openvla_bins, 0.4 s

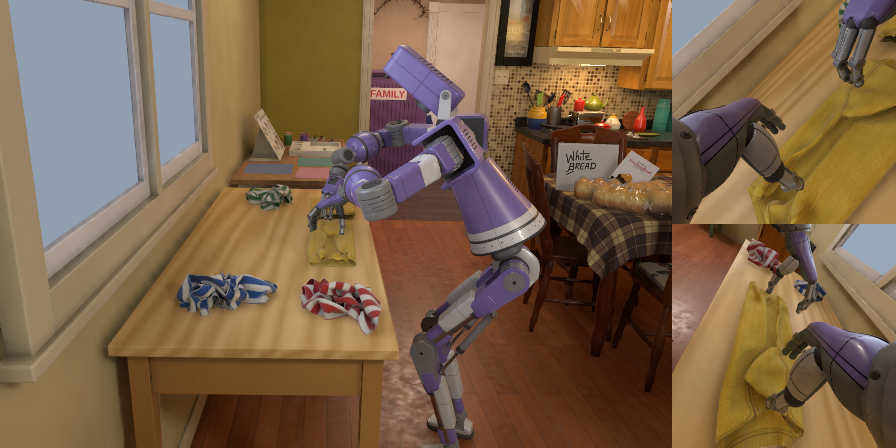R -8 -37 2040, -4 96 26, -38 23 -90, 72, tips 15 4 124, 21 91 125, 4 92 125, -12 90 122. L -27 16 1841, -7 95 31, 95 16 -27, 81, tips 15 1 124, 21 -94 125, 4 -95 125, -12 -94 122. Base. Camera 1450, 2 -95 -30

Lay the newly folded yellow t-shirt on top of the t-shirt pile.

144 116 144 128 115 125 167 128 131 128 128 125 128 128 125 128 128 126 128 115 106 161 128 178 145 179 128 122 128 128 131 128 128 133 128 128 132 128 128 128 128
